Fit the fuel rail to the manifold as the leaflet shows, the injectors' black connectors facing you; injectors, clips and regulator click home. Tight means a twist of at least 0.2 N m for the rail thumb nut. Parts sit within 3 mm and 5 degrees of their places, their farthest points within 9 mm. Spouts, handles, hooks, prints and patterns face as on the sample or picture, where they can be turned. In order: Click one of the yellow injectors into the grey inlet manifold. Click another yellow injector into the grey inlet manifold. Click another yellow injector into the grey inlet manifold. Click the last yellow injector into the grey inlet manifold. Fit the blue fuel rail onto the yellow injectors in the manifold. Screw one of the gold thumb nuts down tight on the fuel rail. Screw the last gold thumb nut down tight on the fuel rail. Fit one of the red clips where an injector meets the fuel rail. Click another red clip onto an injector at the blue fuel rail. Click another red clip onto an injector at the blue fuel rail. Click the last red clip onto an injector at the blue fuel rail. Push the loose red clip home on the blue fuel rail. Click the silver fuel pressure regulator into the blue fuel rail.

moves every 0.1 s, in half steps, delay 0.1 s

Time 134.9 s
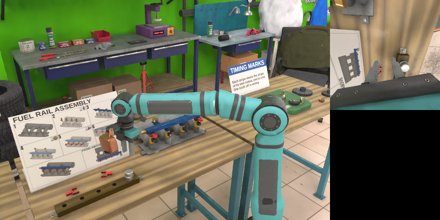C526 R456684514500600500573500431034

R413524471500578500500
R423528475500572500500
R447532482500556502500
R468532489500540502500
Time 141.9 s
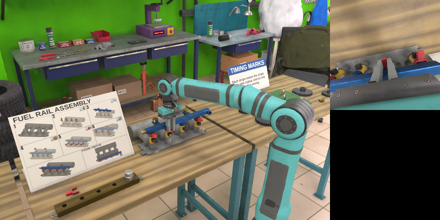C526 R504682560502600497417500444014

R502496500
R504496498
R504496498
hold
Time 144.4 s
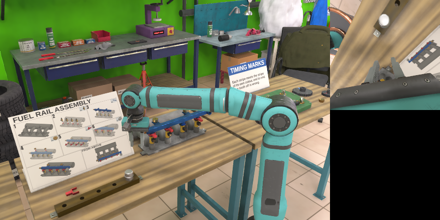C526 R465677518500600501401500511034

R399516418498540502500
R397516420500540502500
R395516424500540502500
R393514428498540500500
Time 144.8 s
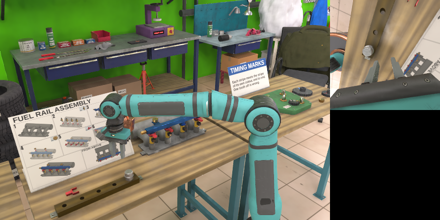C526 R446681503500600501407500536034

R391514432498540500500
R388514436498540502500
R388516438500542502500
R388516438500540502500
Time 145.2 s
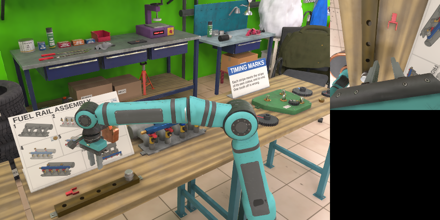C526 R425684491500600500419500559034

R390522440500540500500
R396528442498538500500
R422534457498534502500
R449536472500524502500
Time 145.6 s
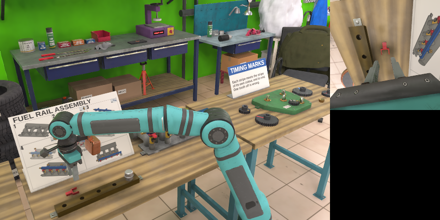C526 R405689480501600500436500577034

R478522487500514502500
hold
R500500498
hold
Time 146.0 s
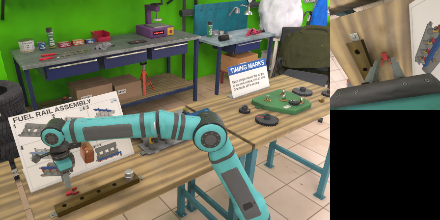C526 R400693477500600500444500583034

hold
R504512500
R504526498500502500500
R504544498
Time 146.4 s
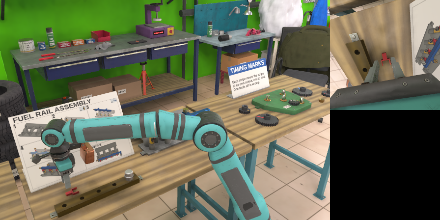C526 R400694477500600500443500582034

R504552498500504500500
R504548498
R504536498
R502518498
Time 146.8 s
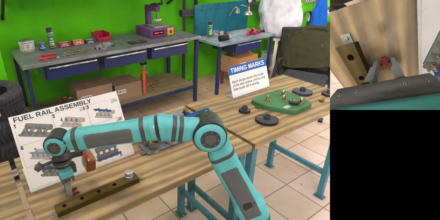C526 R401704477500600500445500584034

R502506500
hold
R502496500500500500467
hold
